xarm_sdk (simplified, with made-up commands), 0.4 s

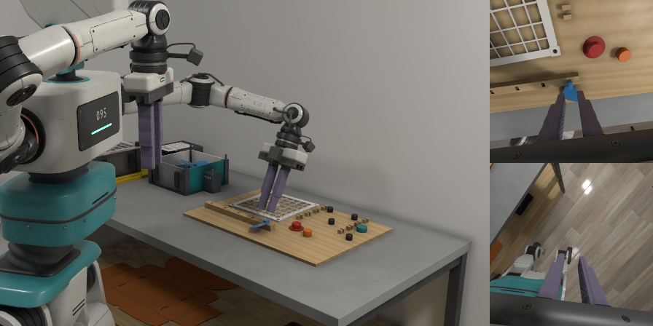R 330 -175 1189, 0 0 -100, 0 -100 0, 26. L 450 357 925, -22 -36 -91, 86 -51 0, 23. Base. Camera 761 -1284 1521, -21 94 -27, 97 23 2
right.set_servo_cartesian([329.7, -174.5, 1189.2, 179.9, 0.0, -0.1])
right.set_gripper_position(172)
left.set_servo_cartesian([449.9, 356.6, 925.2, -179.8, 24.7, 59.2])
left.set_gripper_position(151)
base.move(0.0, 0.0, 0.0)

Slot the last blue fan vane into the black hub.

right.set_servo_cartesian([329.7, -174.4, 1189.3, 179.9, 0.0, -0.1])
left.set_servo_cartesian([449.8, 356.7, 897.5, -180.2, 25.0, 58.5])
base.move(-0.3, 0.0, 0.0)
